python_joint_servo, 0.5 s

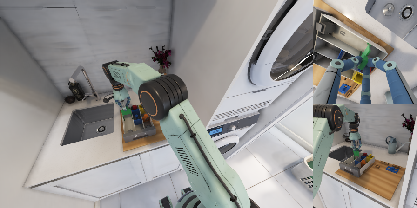R joints -23 39 58 -3 78 22, 561 230 132, -4 -2 -100, 100 1 -4, 6, tips 0 -15 146, 6 7 143, -6 7 143. Torso joints 274. Base. Head -18 43. Camera 51 184 609, 69 -22 -69, -31 -95 0
arm.servo_j([-0.395, 0.678, 1.012, -0.059, 1.366, 0.392])
arm.gripper.move(0.006)
arm.move_thumb(0.000, -0.015, 0.146)
arm.move_index(0.006, 0.007, 0.143)
arm.move_middle(-0.006, 0.007, 0.143)
torso.move(0.274)
base.move(0.000, 0.000, 0.000)
head.move(-0.315, 0.759)

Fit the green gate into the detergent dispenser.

arm.servo_j([-0.394, 0.684, 1.035, -0.059, 1.336, 0.393])
arm.gripper.move(0.004)
arm.move_thumb(0.000, 0.006, 0.134)
arm.move_index(-0.010, -0.006, 0.130)
arm.move_middle(0.010, -0.006, 0.130)
head.move(-0.314, 0.759)
